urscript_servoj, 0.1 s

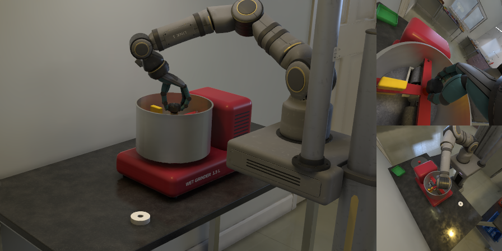R joints 12 58 57 80 126 -106 -8, 454 98 233, 0 0 -100, -52 -86 0, 32, tips 13 16 104, 20 61 105, 5 61 105. Torso joints 587. Base. Camera -670 1234 731, 65 -69 -33, -72 -69 4
servoj([0.2068, 1.0039, 0.9948, 1.4004, 2.1934, -1.8422, -0.1412])
rq_move(154)
set_thumb([0.013, 0.016, 0.104])
set_index([0.020, 0.061, 0.105])
set_middle([0.005, 0.061, 0.105])
set_torso([0.587])
set_base([0.000, 0.000, 0.0000])

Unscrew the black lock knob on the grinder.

servoj([0.2977, 0.8730, 1.0648, 1.7080, 1.9495, -1.6458, -0.5268])
rq_move(200)
set_thumb([0.014, 0.034, 0.100])
set_index([0.019, 0.048, 0.102])
set_middle([0.005, 0.051, 0.102])
set_base([0.000, 0.000, -0.0001])
